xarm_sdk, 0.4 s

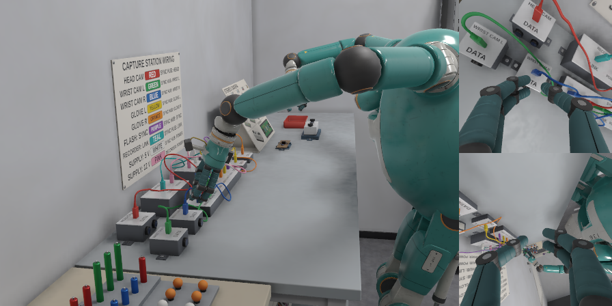R 415 -308 1005, -12 74 -67, -97 7 25, 23, tips 0 -21 145, 12 19 147, -12 19 147. L 583 416 897, 45 -2 -89, 40 -89 22, 16, tips 0 17 145, 12 -16 147, -12 -16 147. Base. Camera 229 1506 1275, 23 -94 -24, -97 -23 -3
right.set_servo_cartesian([414.6, -308.3, 1004.8, 159.8, 44.7, -108.5])
right.set_gripper_position(153)
right.move_thumb(0.0, -20.6, 145.5)
right.move_index(11.5, 19.3, 146.8)
right.move_middle(-11.5, 19.2, 146.7)
left.set_servo_cartesian([583.1, 415.8, 897.4, 166.3, -23.3, 29.7])
left.set_gripper_position(108)
left.move_thumb(0.0, 17.3, 145.3)
left.move_index(11.5, -15.9, 146.6)
left.move_middle(-11.5, -15.7, 147.0)
base.move(0.0, 0.0, 0.0)

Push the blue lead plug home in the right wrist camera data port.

right.set_servo_cartesian([414.7, -308.3, 1004.6, 159.8, 44.7, -108.5])
right.set_gripper_position(152)
right.move_thumb(0.0, -19.9, 144.8)
right.move_index(11.5, 19.1, 146.8)
right.move_middle(-11.5, 19.5, 146.8)
left.set_servo_cartesian([590.6, 415.1, 882.9, 166.1, -21.8, 31.7])
left.set_gripper_position(107)
left.move_thumb(0.0, 17.0, 145.4)
left.move_index(11.5, -15.6, 146.5)
left.move_middle(-11.5, -15.9, 147.0)
